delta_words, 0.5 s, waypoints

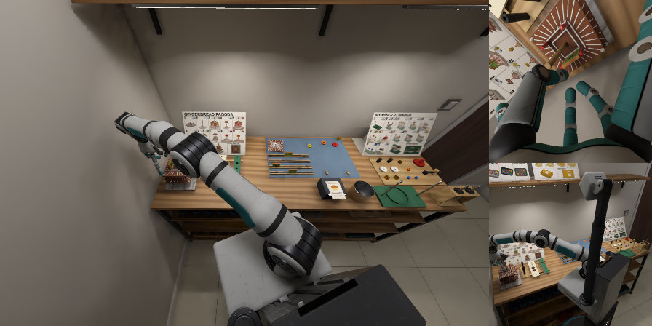R -437 656 571, 8 98 19, -99 7 7, 21, tips 0 -18 146, 112 -36 129, 11 15 147, -10 15 146, -113 -36 129. Base. Camera 1760, 0 78 62, 100 0 0

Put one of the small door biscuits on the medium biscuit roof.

R right 130 up 32 away 35 tipnear 1 cw 15 close 1t500500500i500500500m500500500r500500500l500500501
